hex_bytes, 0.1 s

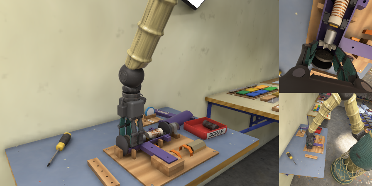R -27 354 714, -1 100 1, 63 1 -78, 58. Base. Camera 411, 0 25 97, 100 -1 0

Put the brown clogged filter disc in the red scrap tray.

7FD8027E9800800800920800800800
